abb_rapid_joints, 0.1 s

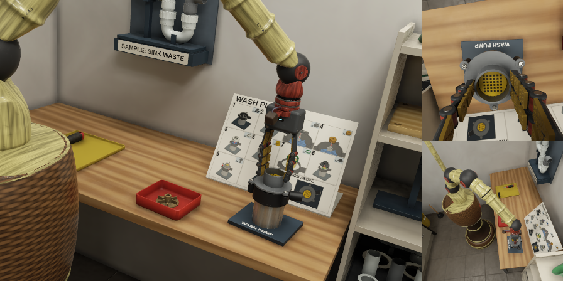R joints 49 37 27 68 0 48 -38, 487 -519 171, 0 0 -100, 18 98 0, 56. Torso joints 309. Base. Camera -635 -738 666, 88 32 -36, 38 -92 11
MoveAbsJ [48.6,36.6,27.5,68.2,-0.2,47.6,-38.4], vmax, fine, tool0;
g_MoveTo 56.3;
Set_torso [308.8];
Set_base [0.0,0.0,0.0];

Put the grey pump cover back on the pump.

MoveAbsJ [48.7,37.1,27.6,68.0,-0.2,47.3,-38.4], vmax, fine, tool0;
g_MoveTo 53.1;
